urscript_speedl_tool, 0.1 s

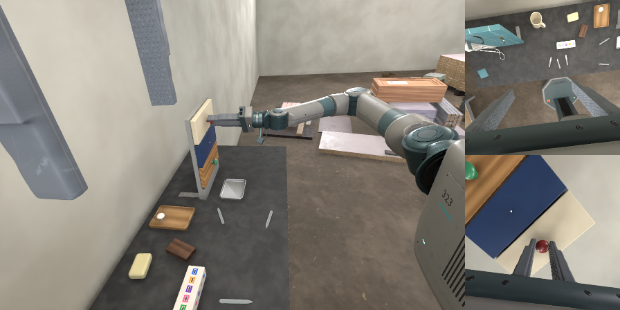R -112 382 918, -99 1 17, -11 -78 -61, 29. L -86 66 172, 0 100 0, 16 0 99, 128. Base. Camera 691, -4 51 86, 100 8 0

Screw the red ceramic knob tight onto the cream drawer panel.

speedl(in_tool([0.000, 0.000, 0.000, -0.01, -0.01, -1.06]), a=5) # right
rq_move(168) # right
speedl(in_tool([0.000, 0.000, 0.000, 0.00, 0.00, 0.00]), a=5) # left
rq_move(0) # left
set_base([0.000, 0.000, 0.00])
